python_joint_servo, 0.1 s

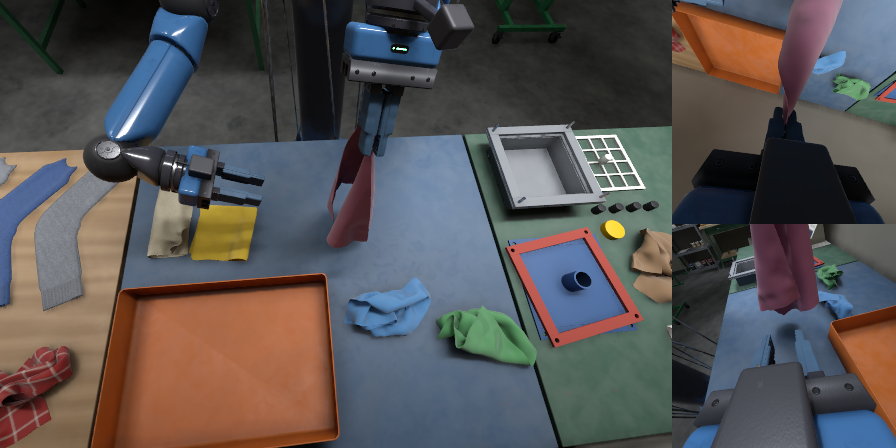R joints 15 7 78 66 -102 -100, 462 -113 200, 1 93 -38, 100 -1 0, 32. L joints -23 11 132 -8 -112 -156, 496 73 395, 52 -7 -85, -8 99 -13, 6. Torso joints 840. Base. Camera 738 10 704, -39 5 -92, 0 100 6
right.servo_j([0.267, 0.120, 1.367, 1.153, -1.777, -1.754])
right.gripper.move(0.032)
left.servo_j([-0.399, 0.188, 2.304, -0.146, -1.950, -2.715])
left.gripper.move(0.006)
torso.move(0.840)
base.move(0.000, 0.000, 0.000)

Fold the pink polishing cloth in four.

left.gripper.move(0.005)
